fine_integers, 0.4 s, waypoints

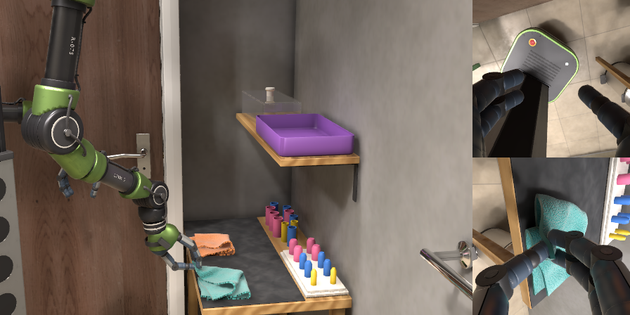R 338 -301 803, 56 -46 -69, 54 -43 73, 0, tips 0 -7 146, 12 5 147, -12 5 148. L 257 61 955, 0 0 -100, 45 -89 0, 56, tips 0 37 145, 12 -36 147, -12 -36 146. Base. Camera -812 -1319 1480, 77 59 -24, 61 -79 0
33787,-30136,80250,21379,10225,4345,0,0,-708,14600,1151,484,14722,-1151,460,14761,25750,6058,95484,30557,7295,52,5562,0,3684,14533,1152,-3586,14675,-1152,-3589,14635,0,0,0

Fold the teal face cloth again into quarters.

33308,-29625,78078,21489,9936,4216,7,0,980,13751,1151,-817,14113,-1152,-948,14095,25765,6058,95479,30556,7295,41,5559,0,3680,14535,1151,-3640,14678,-1152,-3624,14640,1,-1,0
